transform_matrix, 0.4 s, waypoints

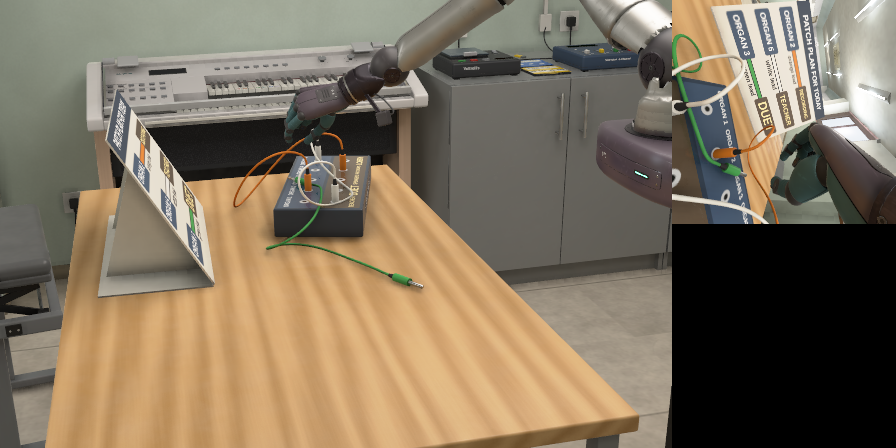R 578 -490 158, 30 -56 -77, 95 24 20, 14, tips 15 26 125, 15 67 125, 7 43 74, -10 40 66, -22 39 60. Base. Camera 873 1288 615, -19 -92 -34, -98 21 -3
matrix: -0.074 0.951 0.301 0.578 0.794 0.239 -0.560 -0.490 -0.604 0.197 -0.772 0.158; gripper: 0.014; thumb: 0.015 0.026 0.125; index: 0.015 0.067 0.125; middle: 0.007 0.043 0.074; ring: -0.010 0.040 0.066; little: -0.022 0.039 0.060
base: 0.000 0.000 0.000

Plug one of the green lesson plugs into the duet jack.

matrix: -0.284 0.903 0.322 0.577 0.684 0.426 -0.592 -0.489 -0.672 0.052 -0.739 0.144; thumb: 0.014 0.026 0.124; middle: 0.007 0.044 0.073; little: -0.021 0.039 0.059
